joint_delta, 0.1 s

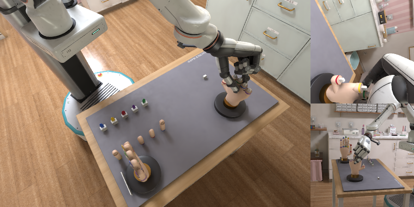R joints -11 48 81 -94 -18 39, 862 195 872, 57 -21 -80, 36 93 1, 7, tips 21 46 176, 22 86 178, 10 64 89, -14 61 80, -31 59 73. Torso joints 519. Base. Camera 884 -257 1373, -38 37 -85, 79 61 -8

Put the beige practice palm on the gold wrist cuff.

R502517500546500450493t506544479i510453476m500499501r500500500l501500500 B500500500
